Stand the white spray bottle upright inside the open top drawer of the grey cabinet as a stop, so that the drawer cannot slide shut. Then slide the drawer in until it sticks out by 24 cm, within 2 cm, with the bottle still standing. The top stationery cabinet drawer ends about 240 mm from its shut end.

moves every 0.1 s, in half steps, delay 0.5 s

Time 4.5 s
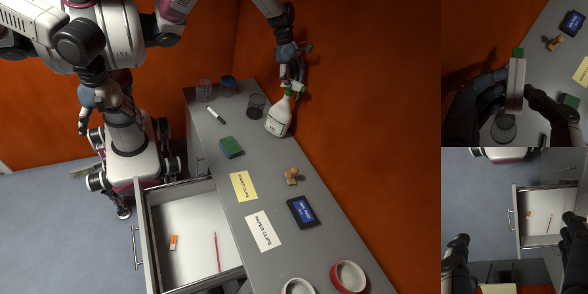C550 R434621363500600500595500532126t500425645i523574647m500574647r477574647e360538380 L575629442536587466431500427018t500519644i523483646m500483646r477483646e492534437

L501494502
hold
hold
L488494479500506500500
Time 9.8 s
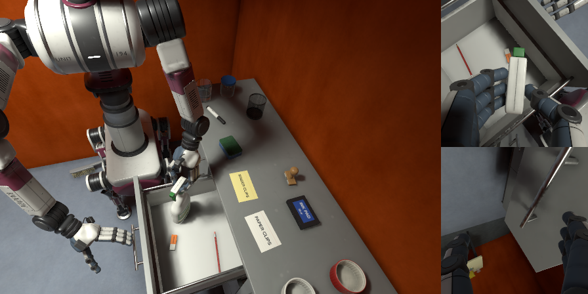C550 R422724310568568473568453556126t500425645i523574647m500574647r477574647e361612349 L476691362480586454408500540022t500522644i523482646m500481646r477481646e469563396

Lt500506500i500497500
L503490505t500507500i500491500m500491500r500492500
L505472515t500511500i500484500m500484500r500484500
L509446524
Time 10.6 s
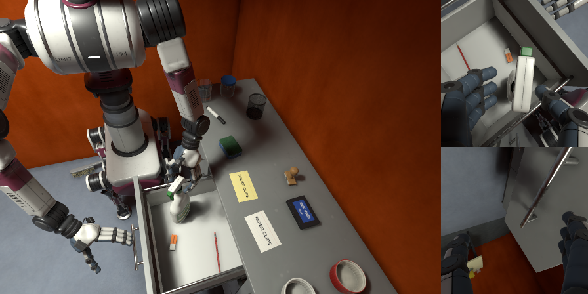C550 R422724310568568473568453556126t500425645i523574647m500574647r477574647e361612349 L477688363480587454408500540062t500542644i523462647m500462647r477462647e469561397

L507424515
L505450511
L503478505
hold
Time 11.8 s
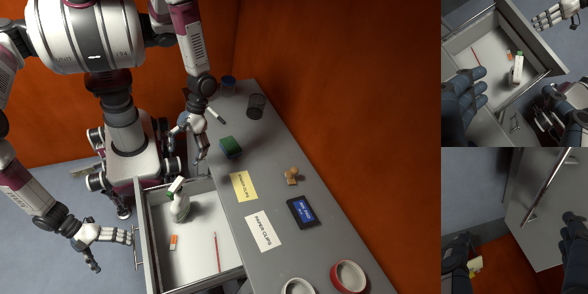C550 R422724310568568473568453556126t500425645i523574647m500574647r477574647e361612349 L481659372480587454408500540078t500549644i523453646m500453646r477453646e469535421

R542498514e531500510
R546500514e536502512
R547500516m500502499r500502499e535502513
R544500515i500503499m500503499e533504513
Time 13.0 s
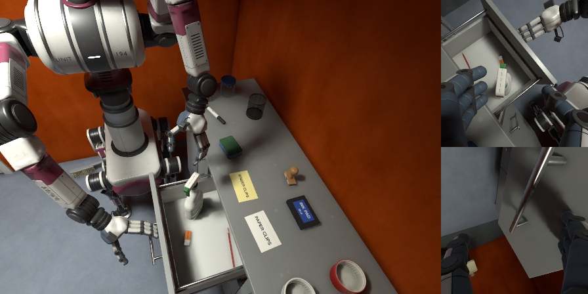C550 R445724317568568474568453556126t500424645i523573647m500573647r477573647e375614354 L481659372480587454408500540078t500549644i523453646m500453646r477453646e469535421

R441482481
R466490489
Ri500499500
hold
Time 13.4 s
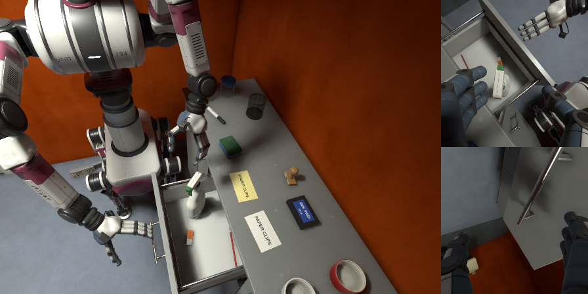C550 R435720313568568473568453556126t500424645i523575646m500575646r477576646e368609351 L481659372480587454408500540078t500549644i523453646m500453646r477453646e470535421

hold
hold
R499500498
hold
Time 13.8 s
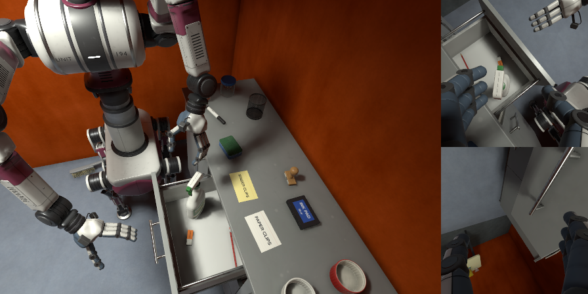C550 R427718311568568473568453556126t500424645i523575646m500575646r477574646e363606349 L481659372480587454408500540078t500549644i523453646m500453646r477453646e470535421

R500500500
hold
hold
hold
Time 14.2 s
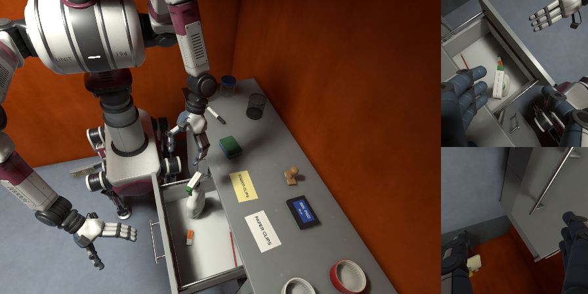C550 R427718311568568473568453556126t500424645i523574646m500575646r477574646e363606349 L481659372480587454408500540078t500549644i523453646m500453646r477453646e469535421

hold
hold
hold
hold
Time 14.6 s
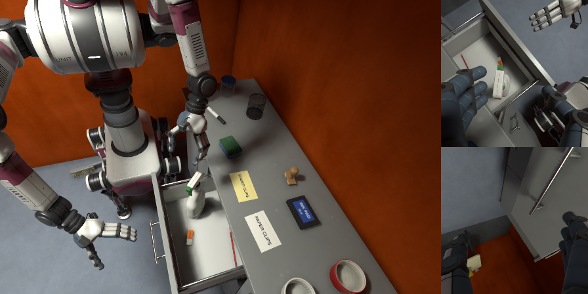C550 R427718311568568473568453556126t500424645i523574646m500575646r477574646e363606349 L481659372480587454408500540078t500549644i523453646m500453646r477453646e469535421

done
